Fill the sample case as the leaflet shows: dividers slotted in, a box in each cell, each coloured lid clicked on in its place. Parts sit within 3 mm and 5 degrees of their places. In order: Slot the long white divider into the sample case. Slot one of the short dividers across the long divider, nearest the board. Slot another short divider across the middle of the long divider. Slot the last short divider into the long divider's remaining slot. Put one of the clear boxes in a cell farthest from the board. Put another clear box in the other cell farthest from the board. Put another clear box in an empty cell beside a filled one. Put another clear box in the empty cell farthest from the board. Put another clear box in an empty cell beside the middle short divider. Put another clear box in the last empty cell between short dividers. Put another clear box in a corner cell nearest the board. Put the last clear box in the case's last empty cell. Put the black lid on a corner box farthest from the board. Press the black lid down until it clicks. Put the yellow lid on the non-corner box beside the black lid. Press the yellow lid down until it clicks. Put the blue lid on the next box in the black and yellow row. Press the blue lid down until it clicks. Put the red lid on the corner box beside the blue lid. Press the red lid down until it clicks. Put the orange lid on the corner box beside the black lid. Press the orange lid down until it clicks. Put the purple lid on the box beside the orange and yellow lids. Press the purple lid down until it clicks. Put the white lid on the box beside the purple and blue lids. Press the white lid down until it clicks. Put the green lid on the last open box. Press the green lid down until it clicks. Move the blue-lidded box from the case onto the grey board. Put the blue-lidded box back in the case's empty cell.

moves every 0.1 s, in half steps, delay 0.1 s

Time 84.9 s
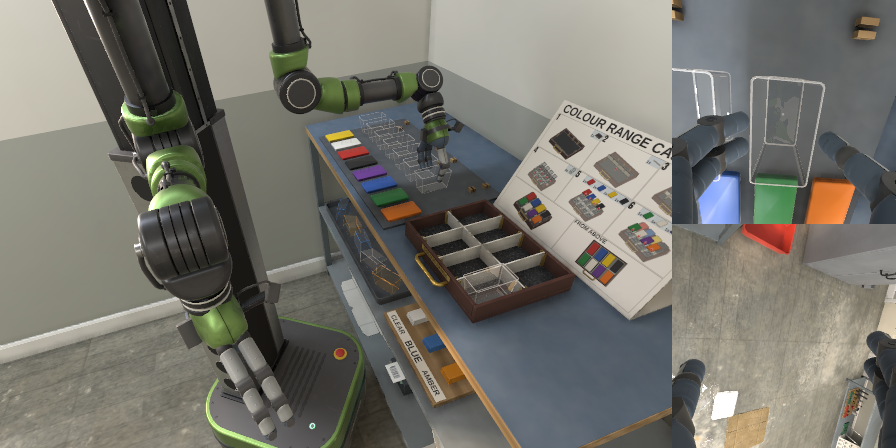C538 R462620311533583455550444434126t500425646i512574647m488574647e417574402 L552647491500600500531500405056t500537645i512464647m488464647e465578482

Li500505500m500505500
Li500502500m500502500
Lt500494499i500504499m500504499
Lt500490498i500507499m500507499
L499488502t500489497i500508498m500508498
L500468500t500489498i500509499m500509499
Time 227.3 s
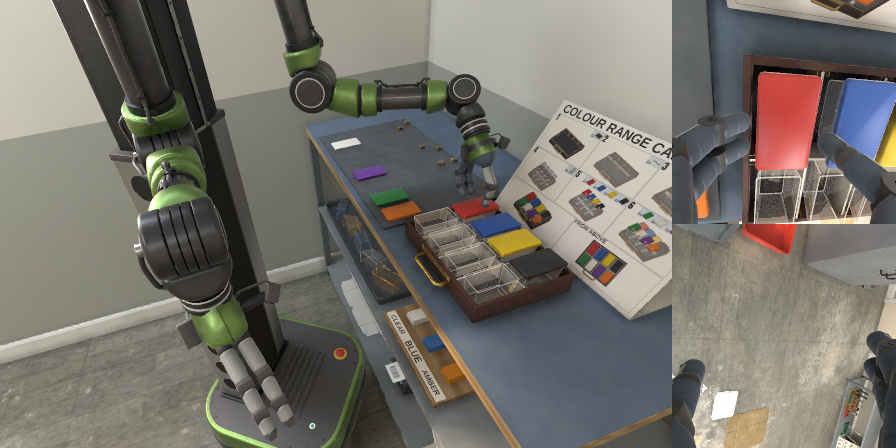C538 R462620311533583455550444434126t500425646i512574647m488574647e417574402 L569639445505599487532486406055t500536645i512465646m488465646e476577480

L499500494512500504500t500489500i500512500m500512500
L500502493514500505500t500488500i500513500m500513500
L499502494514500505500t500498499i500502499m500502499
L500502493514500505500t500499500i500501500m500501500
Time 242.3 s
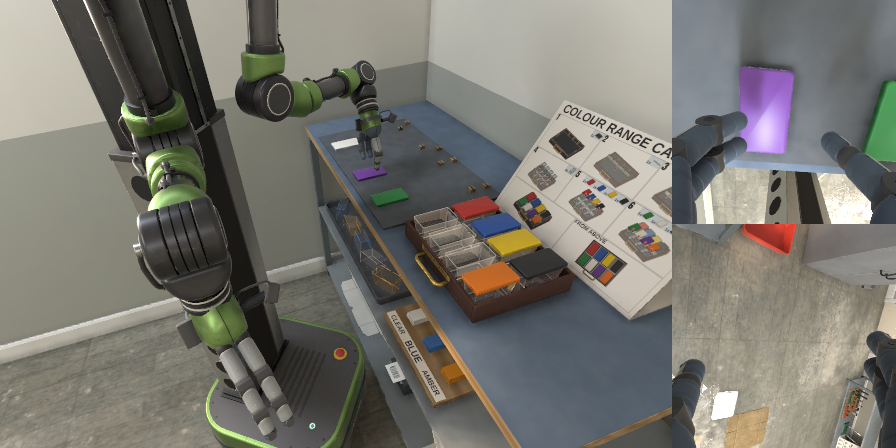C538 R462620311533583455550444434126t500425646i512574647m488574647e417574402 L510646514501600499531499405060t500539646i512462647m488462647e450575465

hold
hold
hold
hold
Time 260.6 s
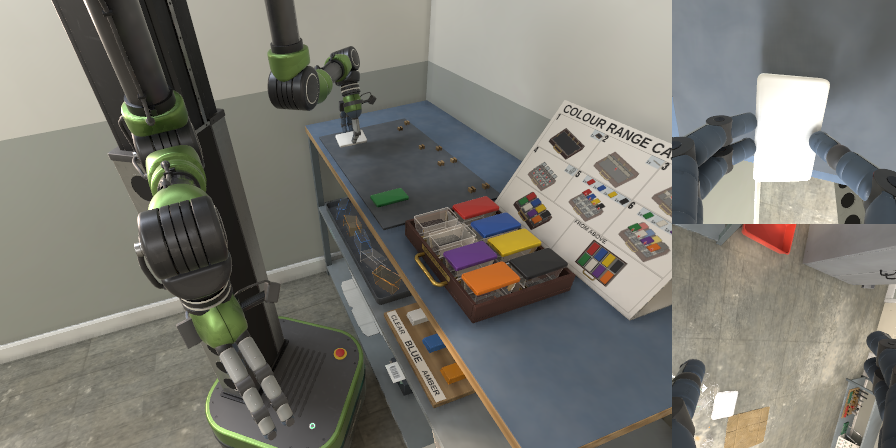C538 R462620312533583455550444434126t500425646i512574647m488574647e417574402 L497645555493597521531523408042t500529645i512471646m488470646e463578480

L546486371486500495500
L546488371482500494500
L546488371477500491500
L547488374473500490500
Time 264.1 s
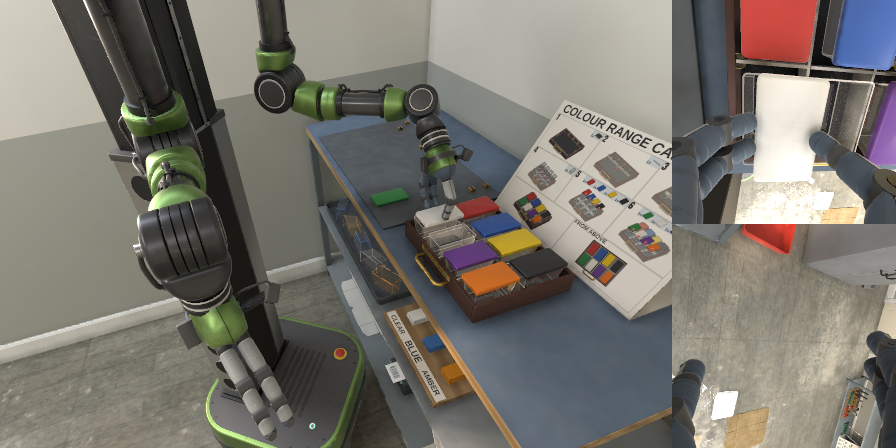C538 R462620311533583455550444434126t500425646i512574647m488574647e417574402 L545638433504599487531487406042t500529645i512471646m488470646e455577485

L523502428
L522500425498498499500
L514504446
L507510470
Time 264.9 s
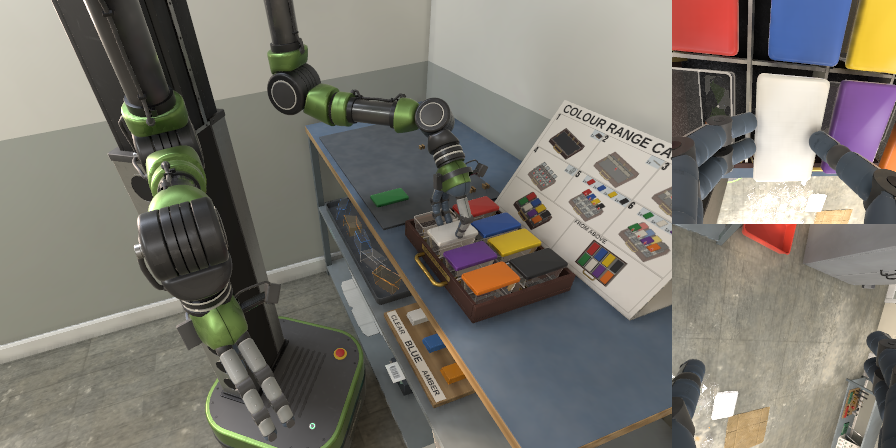C538 R462620311533583455550444434126t500425646i512574647m488574647e417574402 L549641420505599487532486406042t500529645i512471646m488470646e464578482

hold
hold
Lt500488497
hold
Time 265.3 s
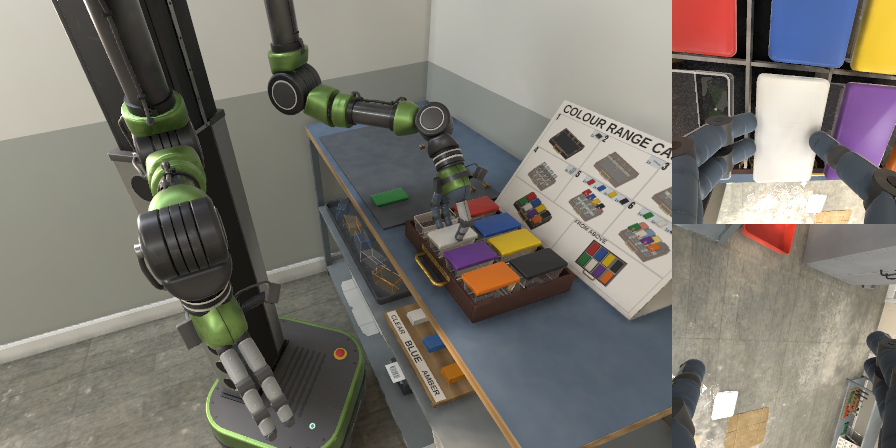C538 R462620311533583455550444434126t500425646i512574647m488574647e417574402 L549643420505599487532486406042t500529645i512471646m488470646e464578482

hold
L497498500t500494499i500504500m500504500
L497494500t500501500i500501500m500501500
L497482500t500502500i500499500m500499500
L499470502t500503500i500497500m500497500
L499472502t500504500i500495500m500495500
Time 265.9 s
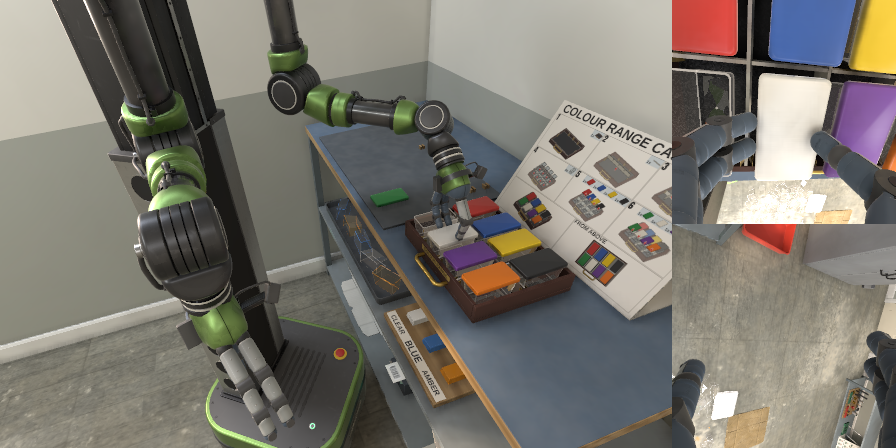C538 R462620311533583455550444434126t500425646i512574647m488574647e417574402 L549641420505599487532486406044t500531645i512470646m488470647e464578482

Lt500505500i500495500m500495500
Li500496500
Lt500503500
hold
Lt500501501m500499500
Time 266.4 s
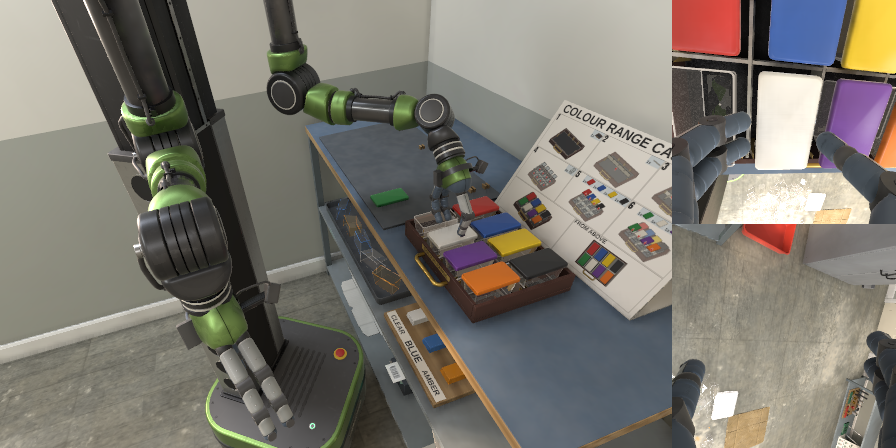C538 R462620311533583455550444434126t500425646i512574647m488574647e417574402 L549639420505599487532486406055t500536645i512465646m488465646e464578482

L498500499503500502500t500492501i500508500m500508500
L500500497508500503500t500489500i500512500m500512500
L501502496512500504500t500488500i500512500m500512500
L499502494514500505500t500488500i500512500m500512500
L500502493514500505500t500499500i500501500m500501500
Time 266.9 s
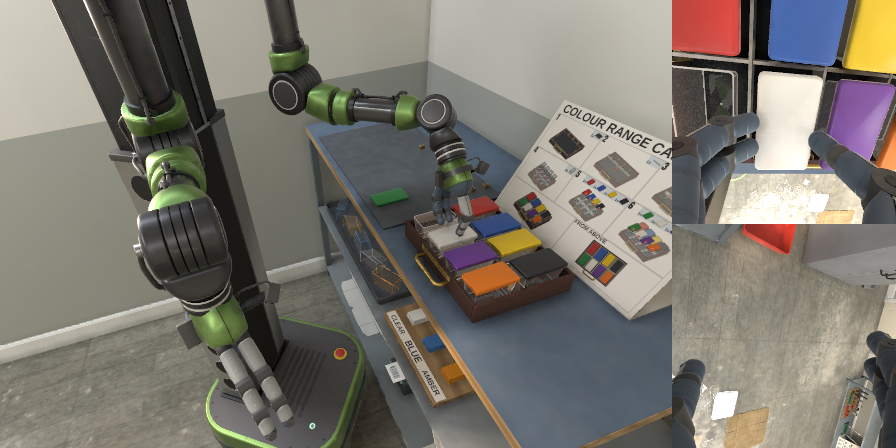C538 R462620311533583455550444434126t500425646i512574647m488574647e417574402 L549639419503599491533490406036t500527645i512474647m488474647e465578481

L500502493514500505500t500499500i500501500m500501500
L501508496512500504500t500498500i500501500m500501500
L498516499
L499526502
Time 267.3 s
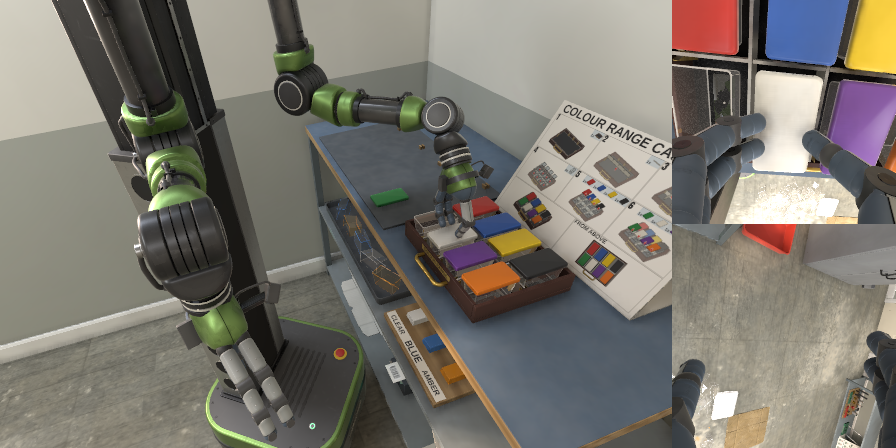C538 R462620311533583455550444434126t500425646i512574647m488574647e417574402 L550640418500600498533498406029t500523646i512477647m488477647e469578479

L496534502t500499500
L495536504t500499500
L496536505
L496534505
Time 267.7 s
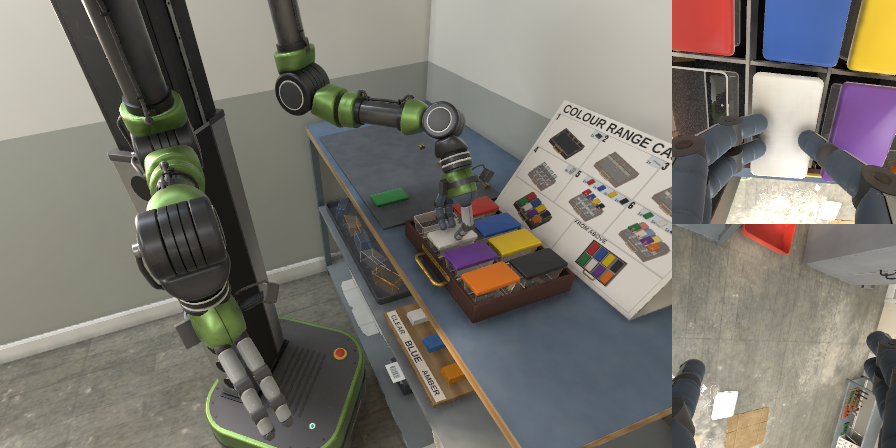C538 R461620311533583455550444434126t500425646i512574647m488574647e417574402 L550642418501600499533499406025t500520645i512478646m488478646e470577478

hold
hold
L496502505t500501501i500500501m500500501
L494474508t500508501i500494501m500494501
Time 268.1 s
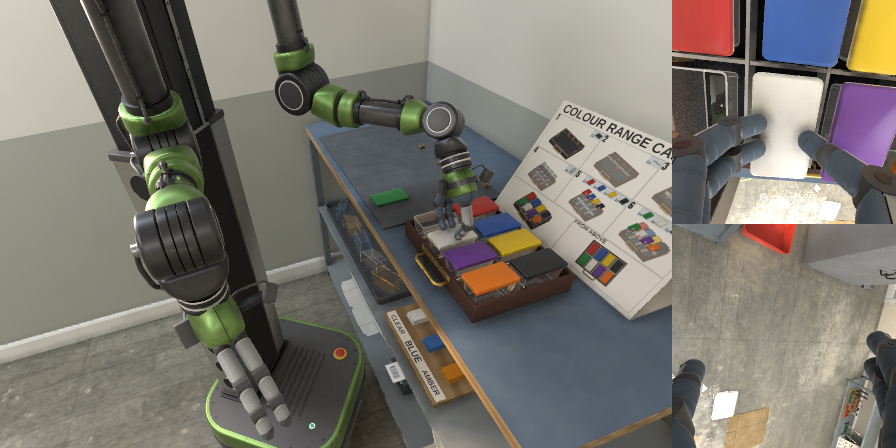C538 R461620311534583455550444434126t500425646i512574647m488574647e417574402 L550642418501600499533499406025t500520645i512478646m488478646e470578478

L490462517t500516501i500486501m500486501
L484458533t500517500i500484500m500484500
L466476567
L451492598500502500500
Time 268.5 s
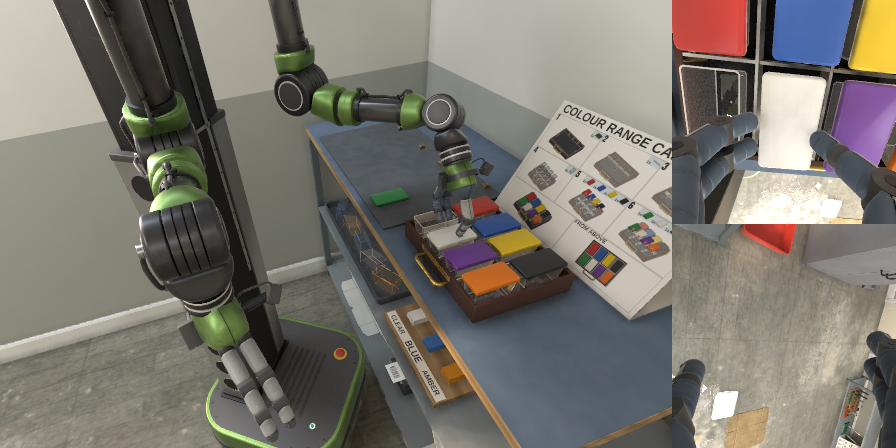C538 R463620311533583455550445434126t500425646i512574647m488574647e417574402 L549638420500600500533500406048t500533646i512468647m488468647e468578480

L443506619
L442510628t500501500
L441514630
L441516630
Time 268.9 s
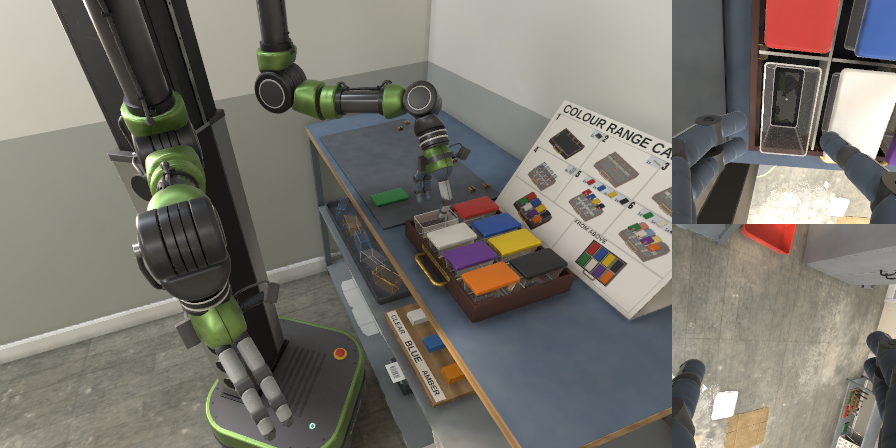C538 R462620311533583455550444434126t500425646i512574647m488574647e417574402 L540637438500600499532499405060t500539646i512462647m488462647e454577485

L439520629
L440526627
L440530627
L444532622
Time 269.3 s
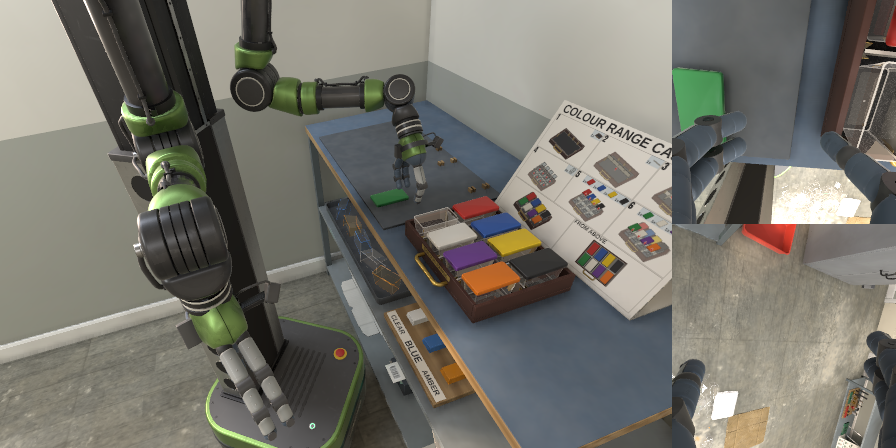C538 R462620311533583455550444434126t500425646i512574647m488574647e417574402 L530641460500600499532499405060t500539646i512462647m488462647e439575484

L452528604
L463522579
L478514548
hold
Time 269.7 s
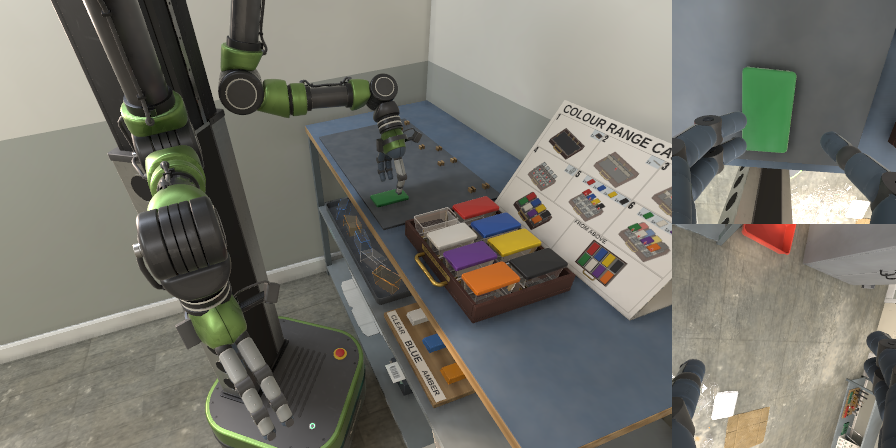C538 R462620311533583455550444434126t500425646i512574647m488574647e417574402 L522645478500600499532499405060t500539646i512462647m488462647e434573474

hold
hold
hold
L500514503
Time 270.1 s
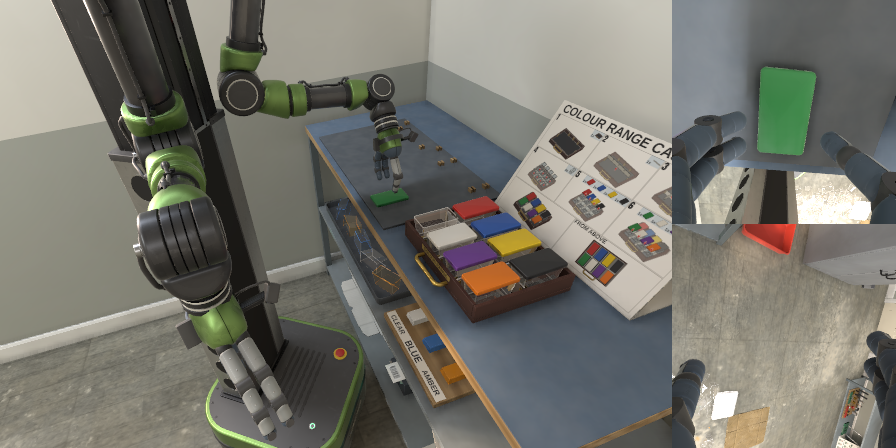C538 R462620311533583455550444434126t500425646i512574647m488574647e417574402 L520646481500600500532500405060t500539646i512462647m488462647e434573473

L502528501
L500544500
L500550500
L500546500
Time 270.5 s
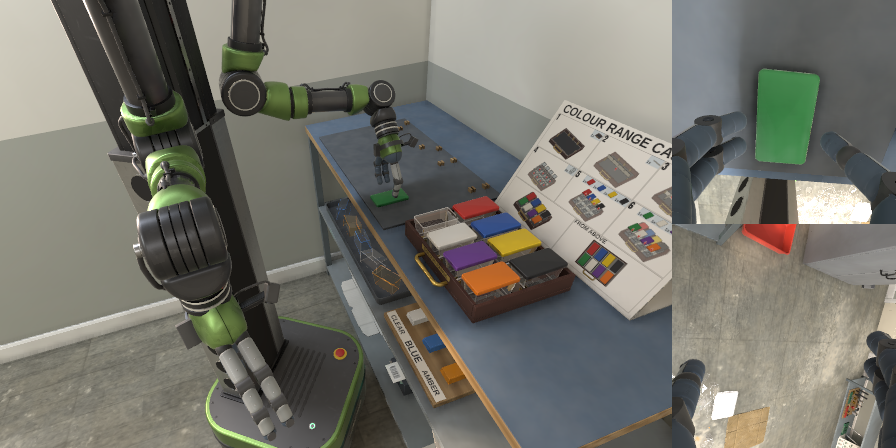C538 R462620311533583455550444434126t500425646i512574647m488574647e417574402 L520651481500600500532500405060t500539646i512462647m488462647e435573473

L499538502
hold
hold
L500502500
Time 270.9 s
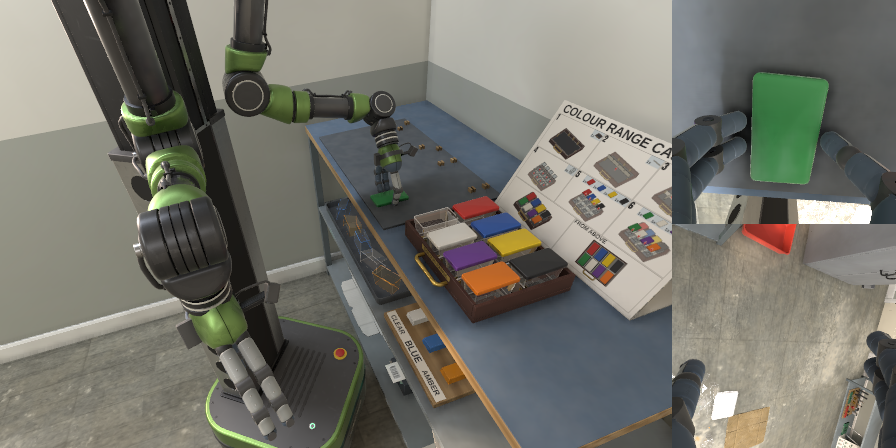C538 R462620311533583455550444434126t500425646i512574647m488574647e417574402 L521657481500600500532500405060t500539646i512462647m488462647e437574474

hold
L500502500500502500500
hold
hold
hold
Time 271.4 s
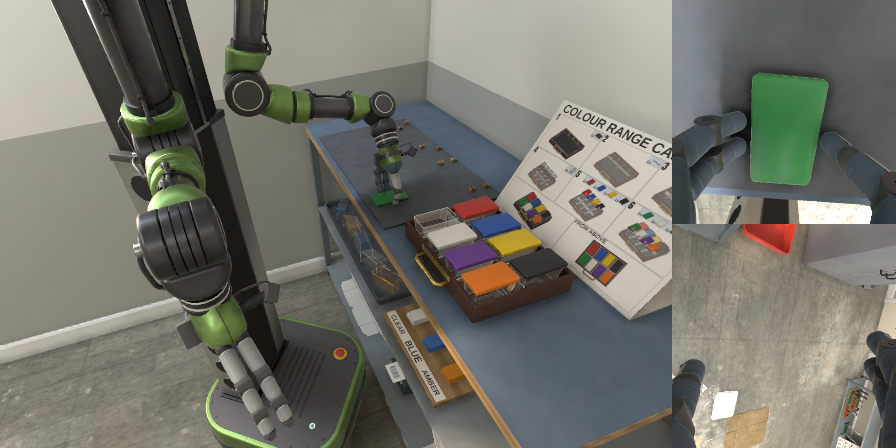C538 R462620311533583455550444434126t500425646i512574647m488574647e417574402 L521657481500600500531500405060t500539646i512462647m488462646e437574474

Lt500495500i500505500m500505500
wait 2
Lt500495500i500505500m500505500
Lt500499500i500505500m500501500
Lt500498499i500502500m500501500
Lt500493498i500504499m500505499
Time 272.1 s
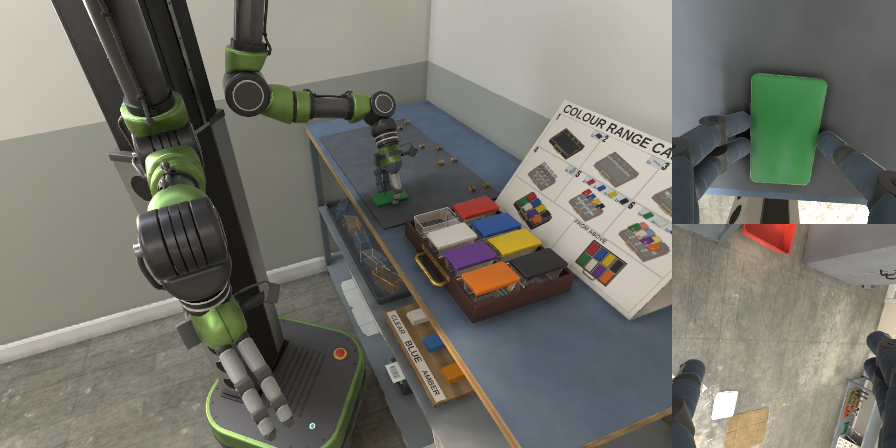C538 R462620311533583455550444434126t500425646i512574647m488574647e417574402 L521657481500600500531500405053t500536646i512466647m488466647e437574474

Lt500488498i500508499m500508499
L499492502t500487497i500509498m500509498
L500474500i500510499m500510499
L504452498i500510498m500511498
L508436489498500499500t500490499i500509499m500509499
L518430468497500498500t500490499i500509499m500509499
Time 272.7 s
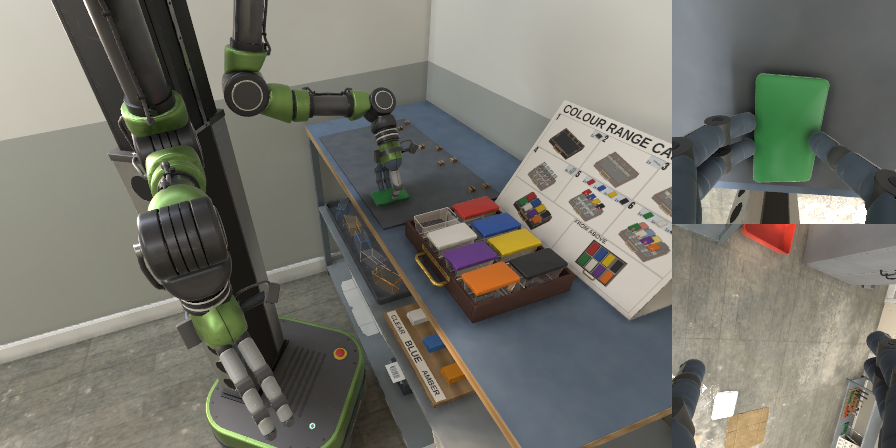C538 R462620311533583455550444434126t500425646i512574647m488574647e417574402 L521654481500600500531500405042t500529644i512470646m488470646e436573473

L532434442492500497500t500489498i500508499
L547444418490500497500t500488497i500508499
L556450405488500496500
L558460399485500497500
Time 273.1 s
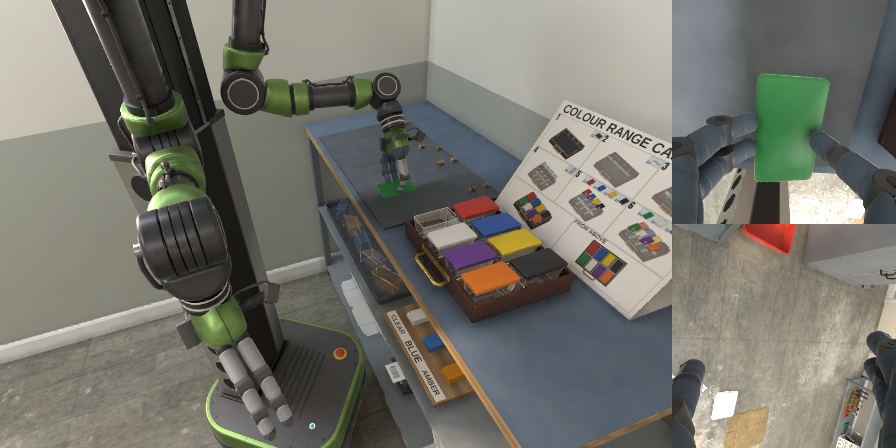C538 R462620311533583455550444434126t500425646i512574647m488574647e417574402 L526643473501600497531497405042t500529645i512471646m488471646e436574477

L558472399486500495500
L550486410488500496500
L539500432490500497500
L524506456
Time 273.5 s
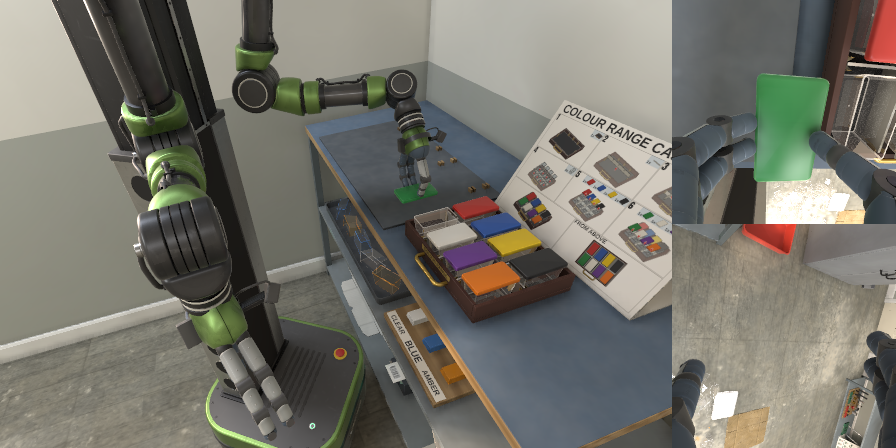C538 R462620311533583455550444434126t500425646i512574647m488574647e417574402 L536637456503600491531490405042t500529645i512470646m488471646e443575483

hold
L504502491
L501500498498500499500
hold
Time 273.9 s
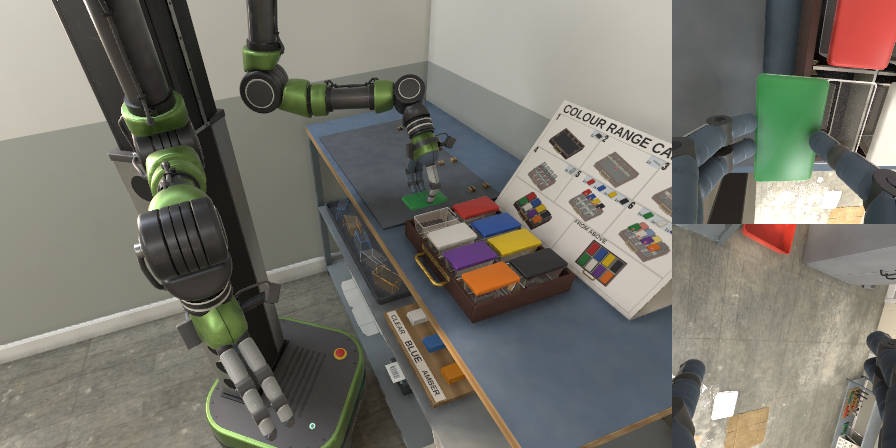C538 R462620311533583455550444434126t500425646i512574647m488574647e417574402 L539638451504599488531487406042t500529645i512470646m488471646e446576484

hold
L506500475
L515500449
L523498428
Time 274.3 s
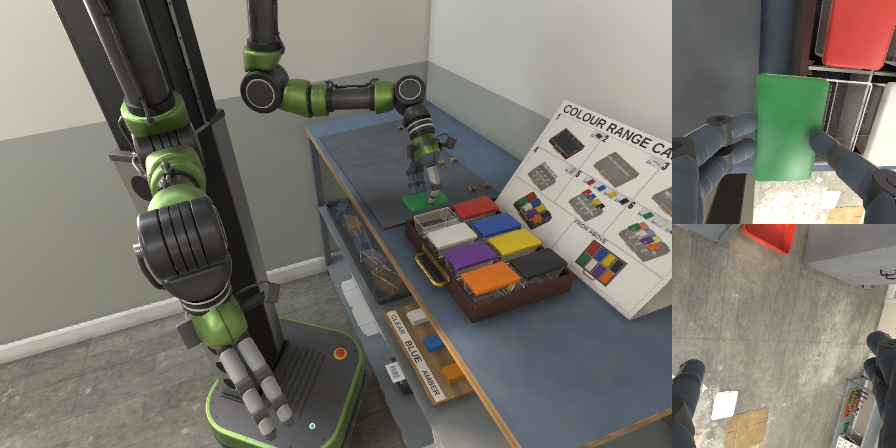C538 R462620311533583455550444434126t500425646i512574647m488574647e417574402 L540638448504599487531487406042t500529645i512470646m488471646e447576484

L522500425
L515504445
L507510470
L501516491
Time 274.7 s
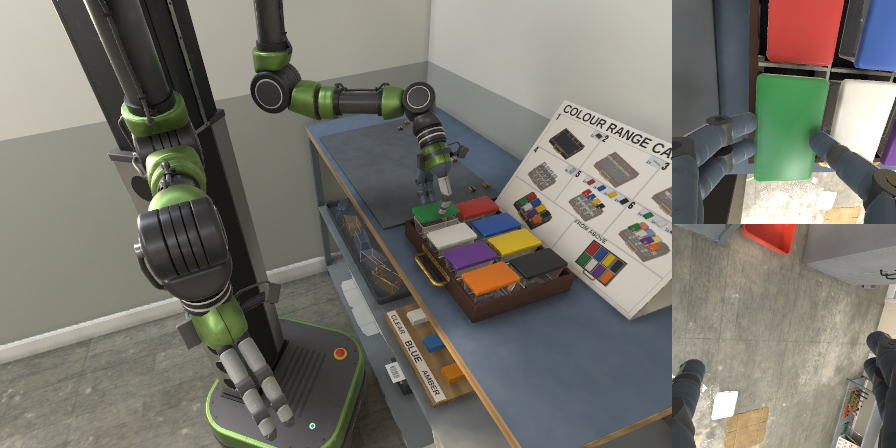C538 R462620311533583455550444434126t500425646i512574647m488574647e417574402 L544639437504599488531487406042t500529645i512470646m488471646e453577485

L498518499
L497516500
L499514502
hold
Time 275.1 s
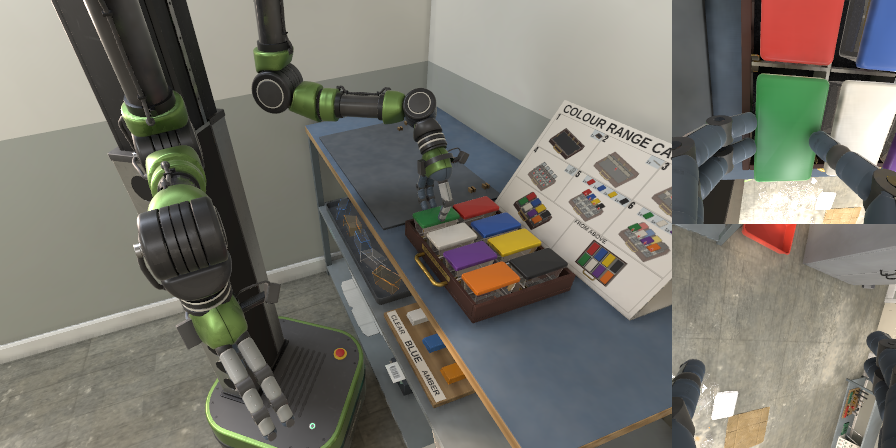C538 R462620311533583455550444434126t500425646i512574647m488574647e417574402 L544642437504599487531487406042t500529645i512470646m488471646e454577485

hold
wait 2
L497498500t500491498i500506499m500506499
L497494500t500497500i500502500m500502500
L497482500t500501500i500499500m500499500
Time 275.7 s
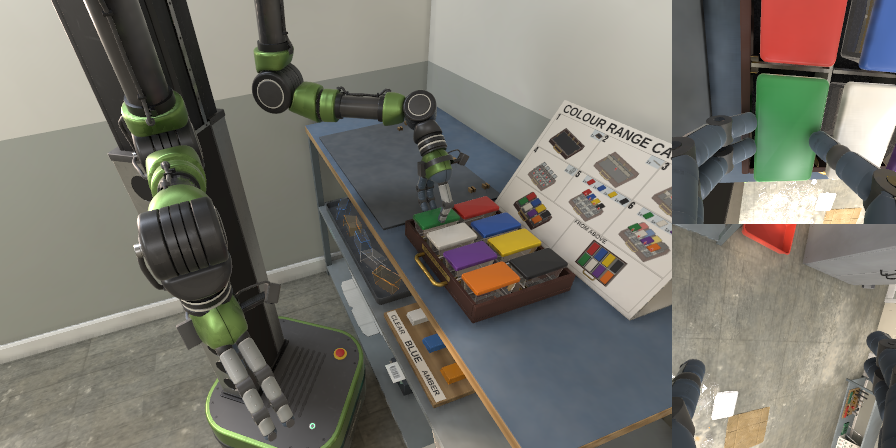C538 R462620311533583455550444434126t500425646i512574647m488574647e417574402 L544643437504599487531487406042t500529645i512470646m488470646e454577485

L499470502t500502500i500498500m500498500
L499472502t500504500i500496500m500496500
Lt500505500i500495500m500495500
Lt500505500
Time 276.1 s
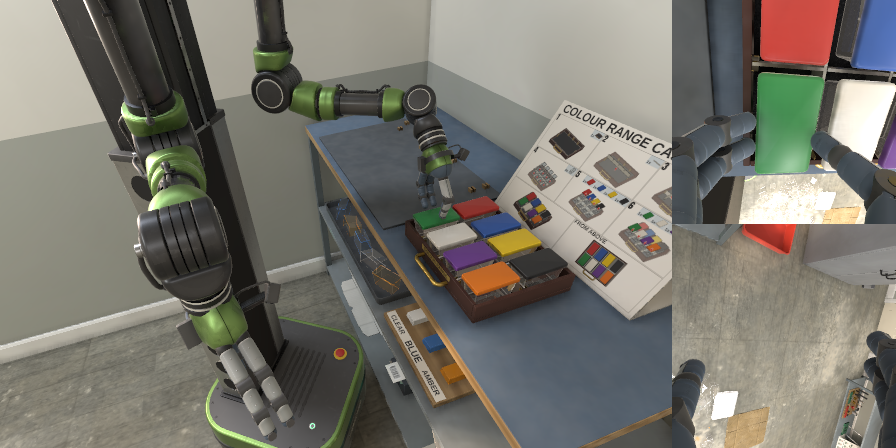C538 R462620311533583455550444434126t500425646i512574647m488574647e417574402 L544639437504599487531487406046t500531645i512469646m488469647e454577485

Lt500504500i500497500m500497500
hold
hold
L500500497504500501500t500491500i500509500m500509500
L499502494509500501500t500488500i500512500m500512500
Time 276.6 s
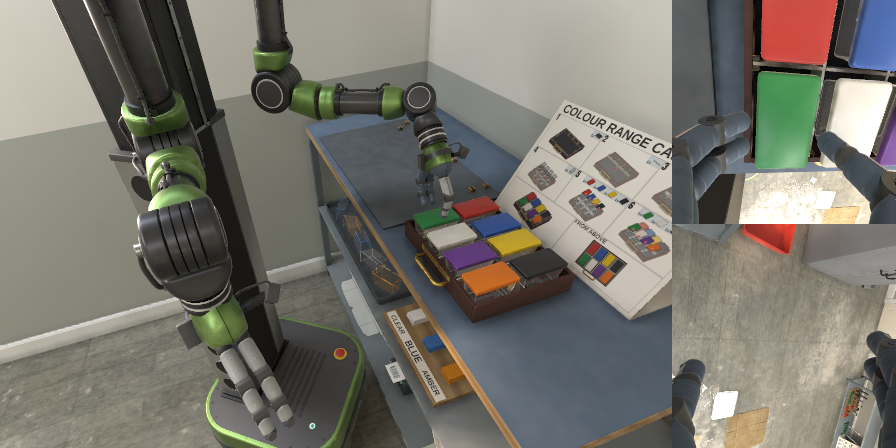C538 R462620311533583455550444434126t500425646i512574647m488574647e417574402 L544638437504599487531487406055t500536645i512465646m488465647e454577485

L499504494512500504500t500488500i500512500m500512500
L499504494514500505500t500488500i500512500m500512500
L501504496514500505500t500499500i500501500m500501500
L499506494515500503500t500499500i500501500m500501500
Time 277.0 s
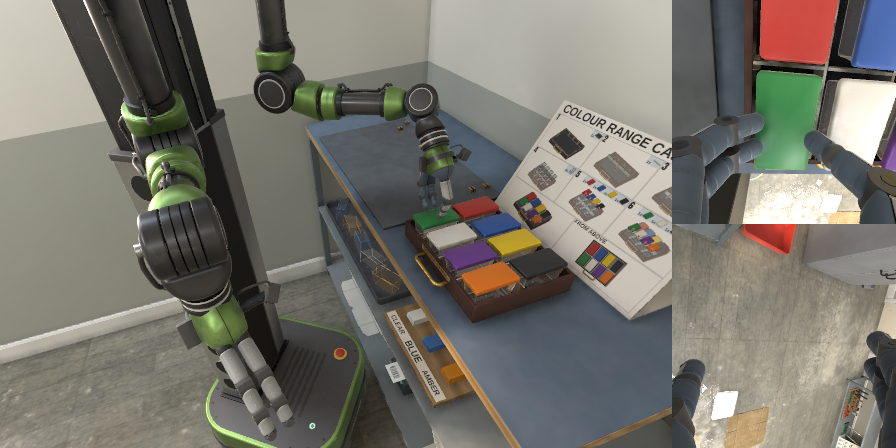C538 R462620311533583455550444434126t500425646i512574647m488574647e417574402 L544639436502600493531493405030t500524645i512477647m488477647e456578485

L500514497510500503500t500499500i500501500m500501500
L498522499
L499530502
L499534502t500499500
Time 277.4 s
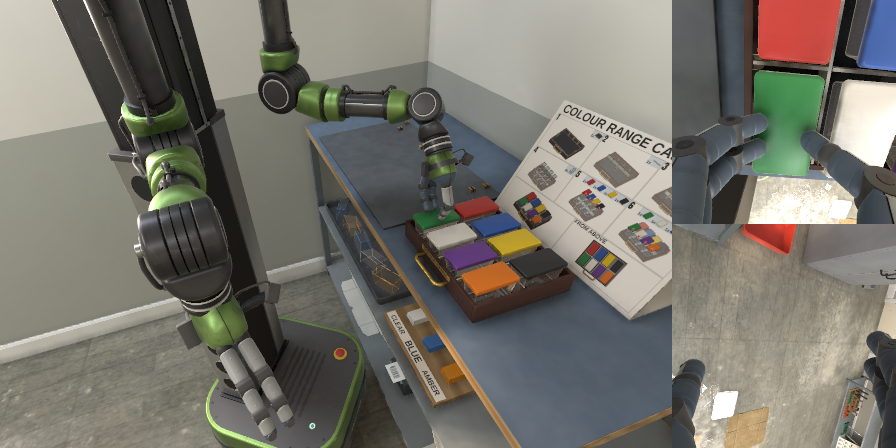C538 R462620311533583455550444434126t500425646i512574647m488574647e417574402 L544641436500600500531500405026t500522645i512479647m488479647e458578484

L498536503
L498534503
hold
hold
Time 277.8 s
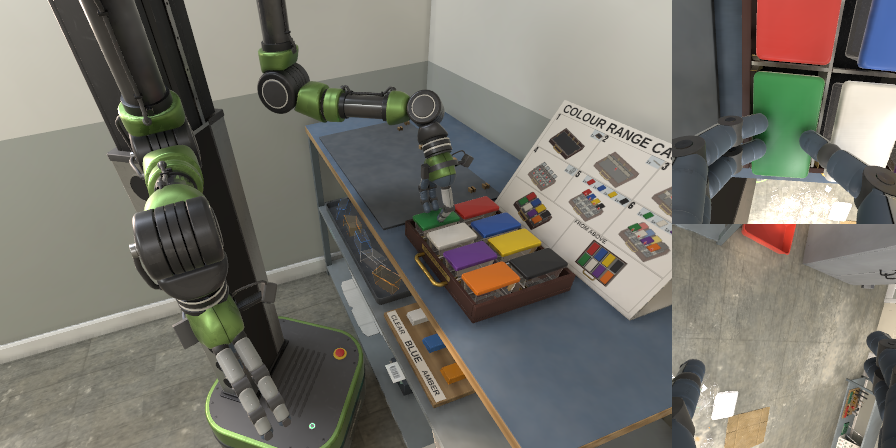C538 R461620311534583455550444434126t500425646i512574647m488574647e417574402 L544642435501600500531499405026t500521645i512479646m488479646e459578484

L498502503
L500476503t500500501i500501501m500501501
L512466497502500501500t500502501i500499501m500499501
L530462489502500501500i500498500m500498500
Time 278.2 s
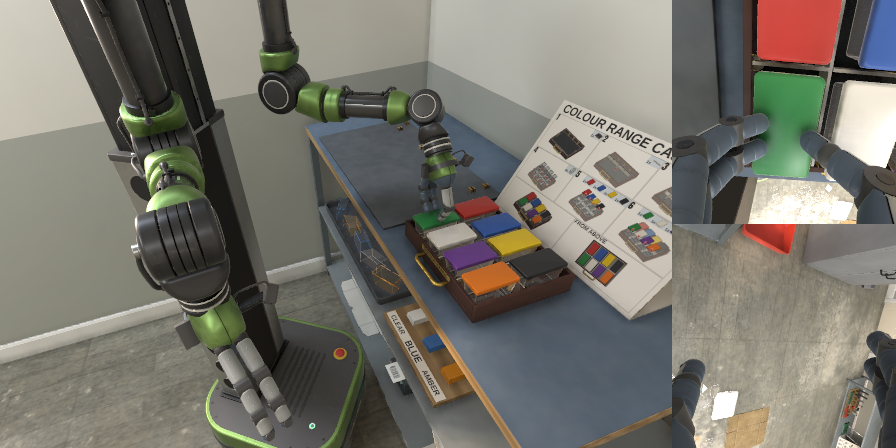C538 R462620311533583455550444434126t500425646i512574647m488574647e417574402 L544641436500600500531500405025t500521645i512479647m488479646e459578484

L553470481504500501500
L573480474506500502500
L589490466508500503500t500501500i500499500
L596500463508500503500
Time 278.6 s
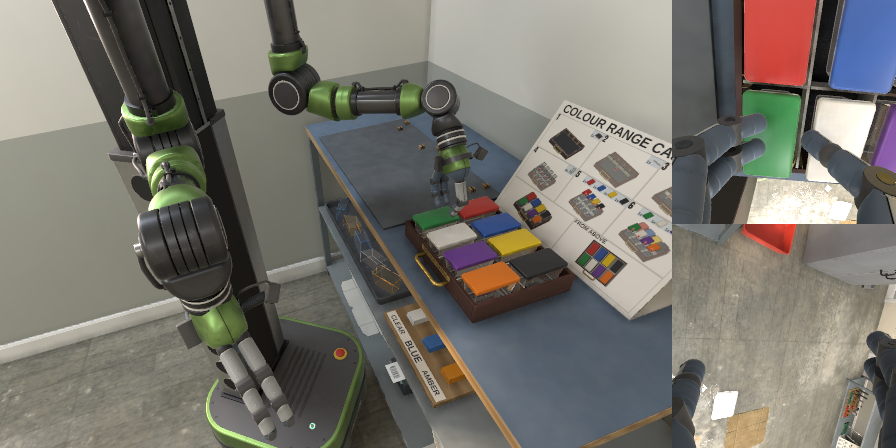C538 R462620311533583455550444434126t500425646i512574647m488574647e417574402 L552636433499600502531502405029t500523646i512478647m488478647e467578481

L599508463509500501500
L593508466509500501500
L577506472
L558504481504500501500
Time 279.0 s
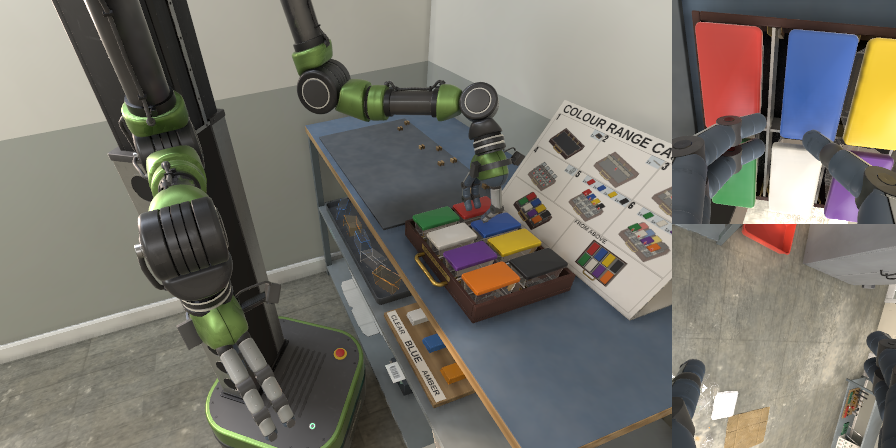C538 R462620311533583455550444434126t500425646i512574647m488574647e417574402 L568637427497600507531508405030t500524646i512477647m488477647e485575473

L533502489
hold
hold
L500498500
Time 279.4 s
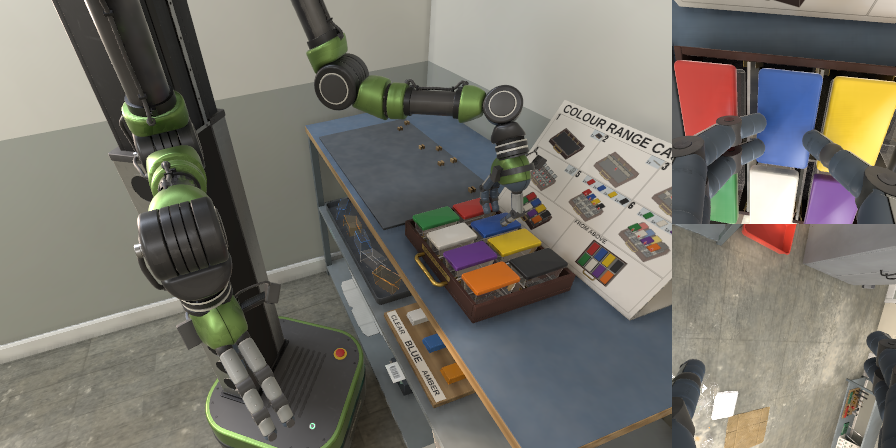C538 R462620311533583455550444434126t500425646i512574647m488574647e417574403 L576638424497599509531510405030t500524646i512477647m488477647e493572470

hold
hold
L498510499
L498520499
L497524500
